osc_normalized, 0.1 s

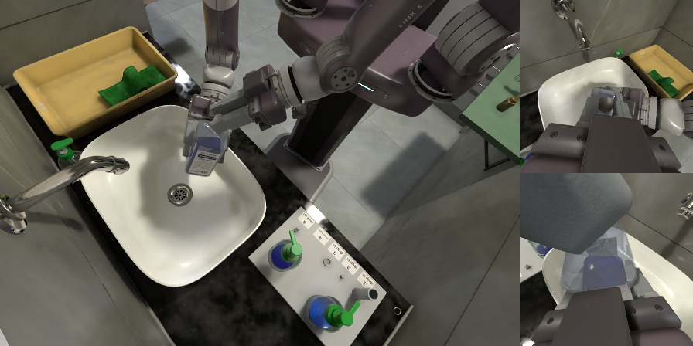R 501 -130 970, 78 41 -47, 58 -75 32, 67. L 466 -111 1090, 57 -60 -56, -75 -66 -7, 28. Base. Camera 679 83 1476, -40 -16 -90, -59 79 13

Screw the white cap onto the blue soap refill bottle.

[0.000, 0.000, 0.000, 0.000, 0.000, 0.000, -0.30, 0.003, -0.003, -0.013, 0.000, 0.000, 0.000, 0.62, 0.000, 0.000, 0.000]
